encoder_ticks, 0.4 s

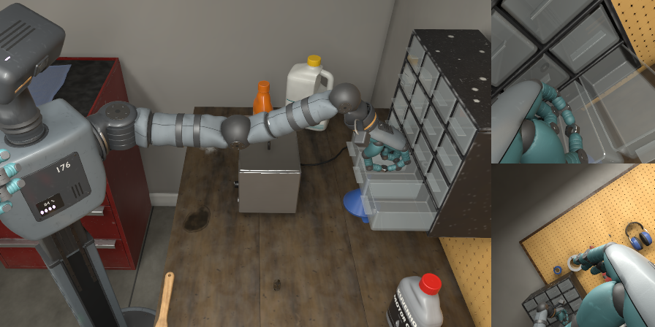R joints 76 47 -7 106 -69 62 -114, 349 -108 655, -19 98 -10, 89 21 41, 96, tips 15 -12 123, 21 106 124, 4 106 125, -13 107 122, -28 104 102. L joints 79 46 -10 43 13 -83 10, 533 578 317, 4 5 -100, -71 -70 -7, 5, tips 18 -33 106, 19 -60 108, 6 -45 63, -10 -43 55, -22 -42 51. Torso joints 839. Camera 808 -135 968, -53 52 -67, 70 72 0
2916,2581,1965,3252,1266,2754,747,96,15,-12,123,21,106,124,4,106,125,-13,107,122,-28,104,102,2948,2573,1939,2533,2192,1108,2164,5,18,-33,106,19,-60,108,6,-45,63,-10,-43,55,-22,-42,51,839

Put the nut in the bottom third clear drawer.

2916,2582,1965,3253,1267,2753,748,96,15,-12,123,21,106,124,4,106,125,-13,107,122,-28,104,102,2973,2553,1930,2384,2179,1236,2145,0,18,-37,104,20,-53,105,6,-45,63,-10,-43,55,-22,-42,51,839
